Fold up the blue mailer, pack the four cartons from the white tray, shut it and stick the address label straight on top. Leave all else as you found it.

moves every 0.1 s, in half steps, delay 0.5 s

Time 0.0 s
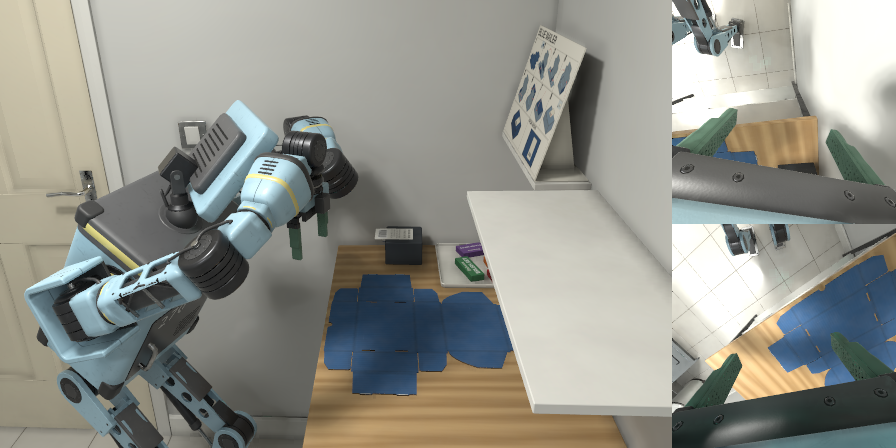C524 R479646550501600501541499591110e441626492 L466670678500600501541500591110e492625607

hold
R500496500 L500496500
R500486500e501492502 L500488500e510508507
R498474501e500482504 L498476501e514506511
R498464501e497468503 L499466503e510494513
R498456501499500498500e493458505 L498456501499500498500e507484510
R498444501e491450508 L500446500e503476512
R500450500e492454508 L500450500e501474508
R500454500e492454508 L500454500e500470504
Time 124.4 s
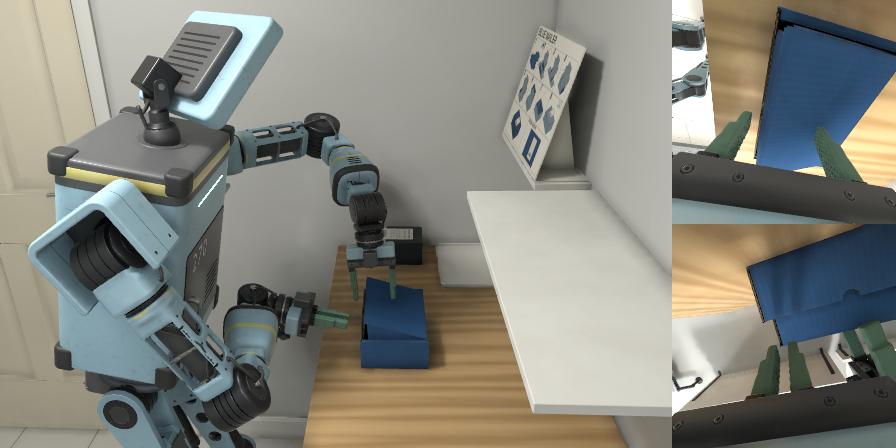C524 R499690543598517488513495599012e448683472 L511691567506598479599493493065e482612648

L500526500
hold
L498506501501500502500
hold
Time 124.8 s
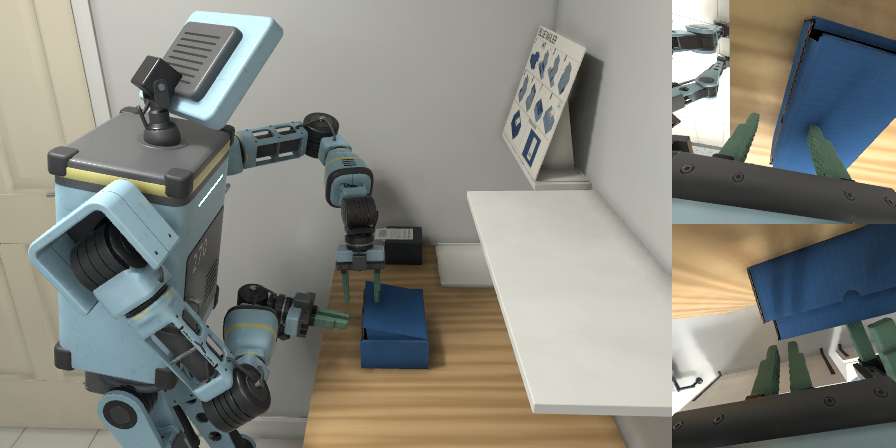C524 R499690543598518488513495599012e448683472 L505697568498598480600500493060e483615647

R500500496501500502496 L498500501
R498494475506496515500e478510466 L500464504500500500500
R496488451512492527500e470510437 L499428513501500497495
R498486440514490531500 L501428537504496485500
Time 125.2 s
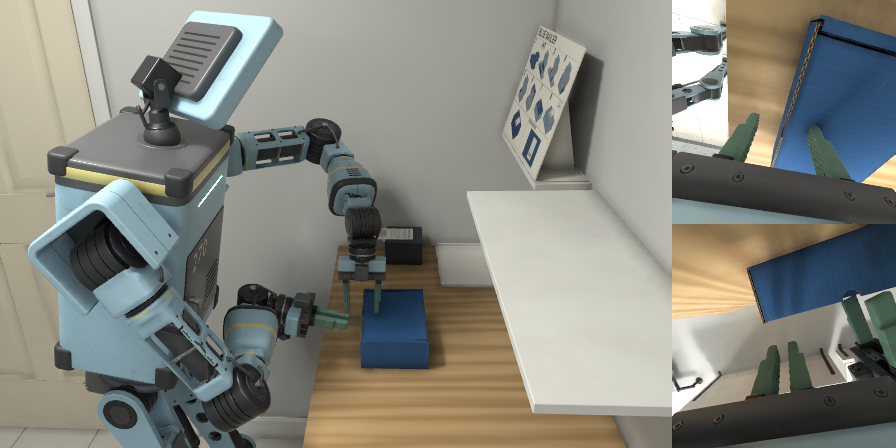C524 R499690543598518488513495599012e448683472 L505701568496598479600502493060e483616646

R502488445513490534494 L501458563507494477495
R510490458513490534500 L505478585509494470500
R521492473514490533500 L506484593509492466495
R533496486516490532500 L505488596509492466500
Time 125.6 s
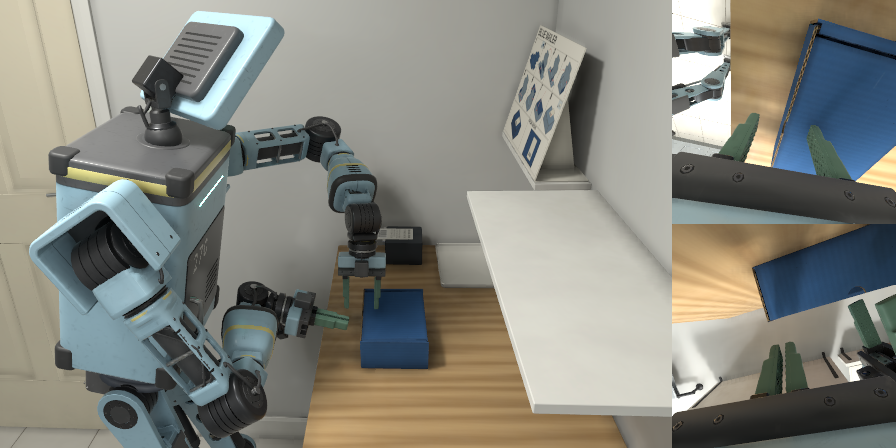C524 R498689538596528492511492599006e444684465 L506693569497598480600501493055e482612649

R540498498516490532500e526478484 L504488594509492466495e420504566
R545500504514490533500e531476491 L505488596511492465500e413508560
R548502505514490533500e531478497 L505488596511492465495e407516556
R547502508516490532500e530478500 L505490596511492465500e400520551
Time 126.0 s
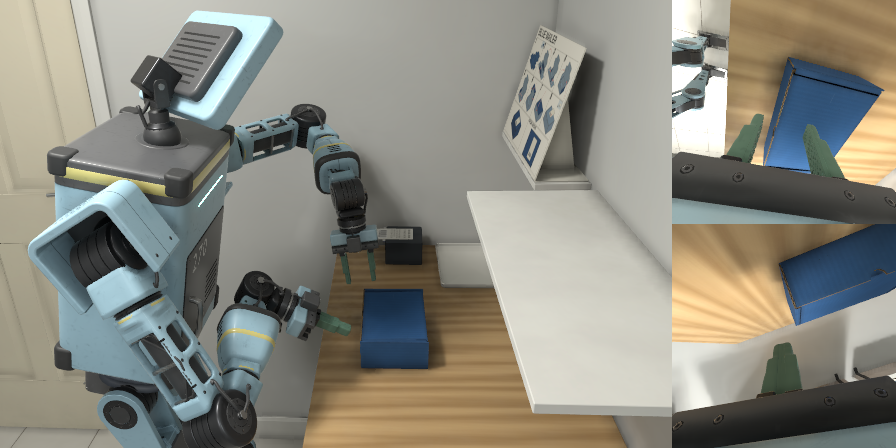C524 R501687528586551503506484599000e444682453 L506686585519597486598480497045e470609663

R547502508516490532500 L505492596509492466497
R546498506516488532500 L506494598509492466500
R546502506517488534500 L505502601512492467500
R549500507516490532500 L505508601512492467500
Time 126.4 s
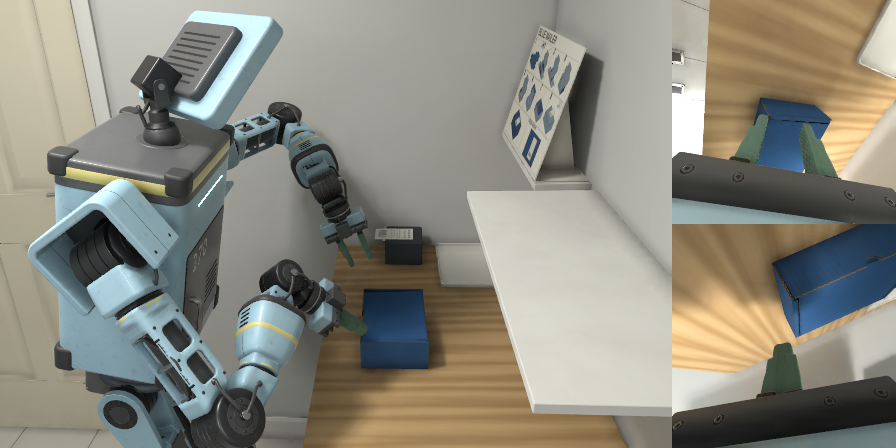C524 R510686528571569516503474597000e450677451 L507683606544590494590456500035e451611676

R549500507516490532500 L506514604509492466500
R548500505516488532500 L505520607509492466500
R544500505516490530500 L506524609510492467497e450498500
R526500504508494518500 L505526607510492467497e474490500
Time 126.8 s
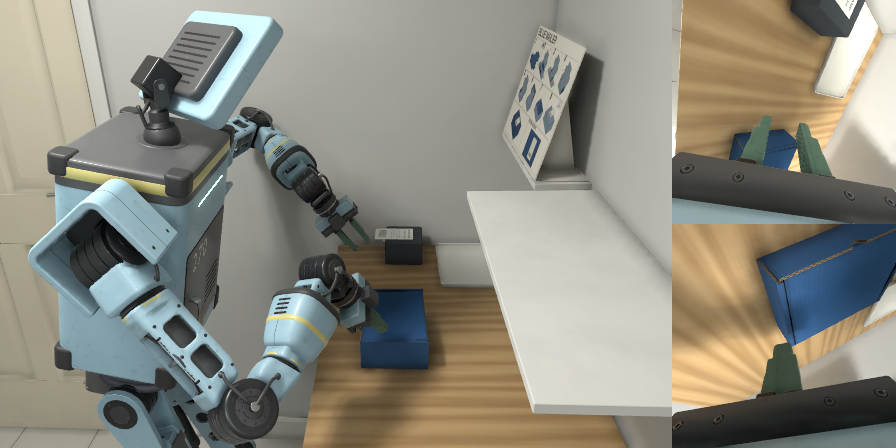C524 R520686530550581530503463593000e456672452 L508683626565576502576435501032e428616684

R508500503503498507500 L507526606510494467500e494490501
L505522607510494467500e513494499
L504522599509494470500e526498500
L503514557506496480500
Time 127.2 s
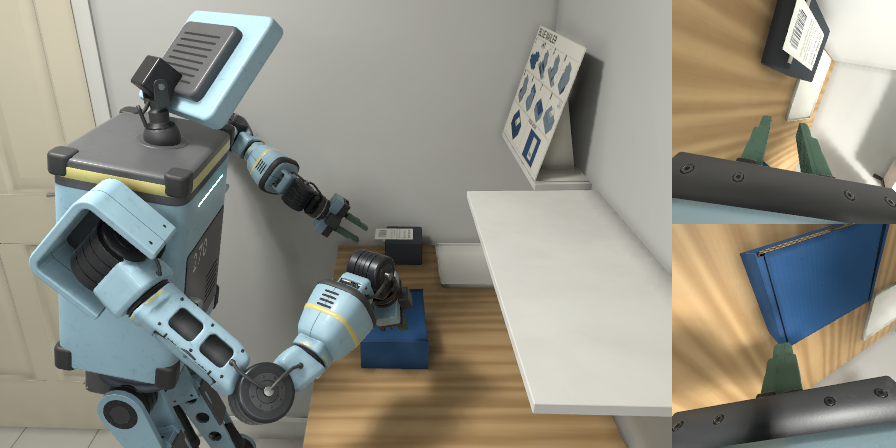C524 R531686531527586543506454589000e464666457 L509687649581557511557418501031e412616685

L504502518
L502498499499500498500
R499502498
hold
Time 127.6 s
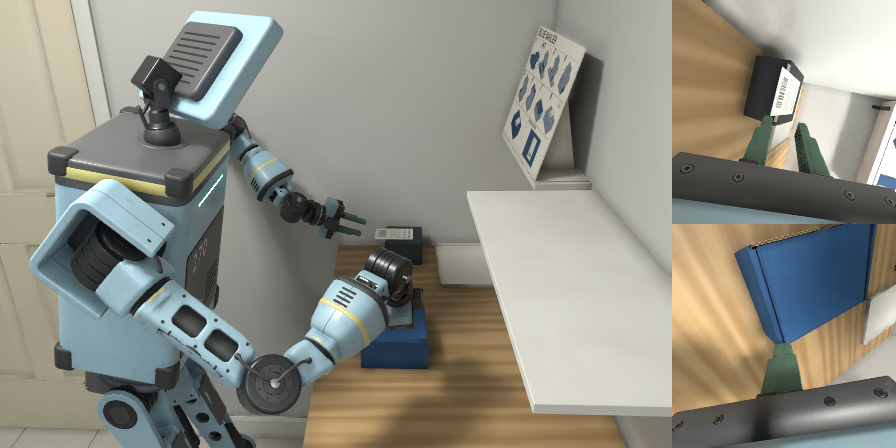C524 R531686532524586545506453588000e465666458 L510693671591536518538407497029e413615685

hold
hold
hold
hold
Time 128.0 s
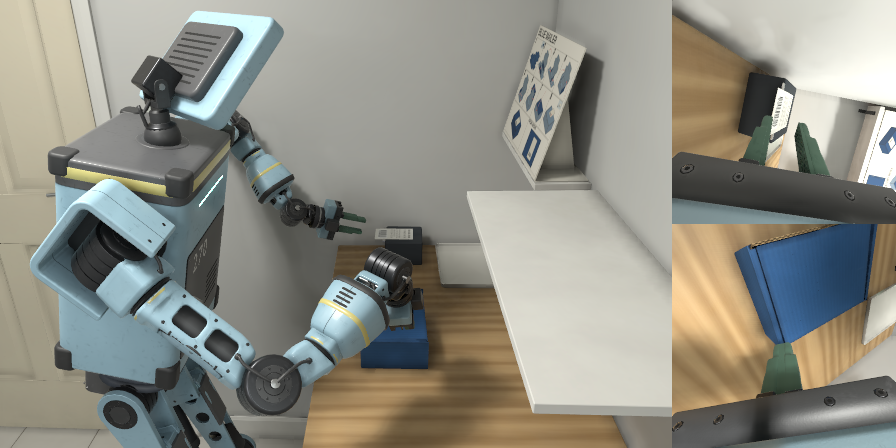C524 R532686532524586545506453588000e465666458 L510693674593533519534406497029e415615685

hold
L533518501
L563534503
L566532506
L547518508
L523506503
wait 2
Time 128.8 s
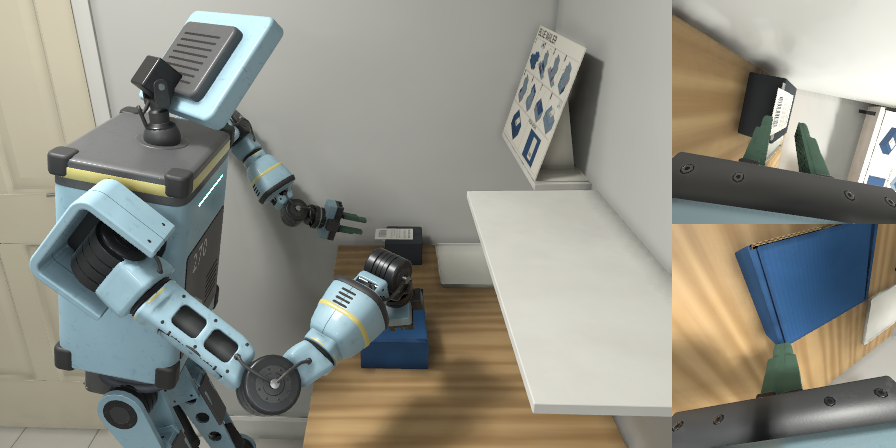C524 R531686532524586544506453588000e465666458 L515695674593533518534406497029e422618684

L501500502500500500495
hold
L500500500500500500495
hold
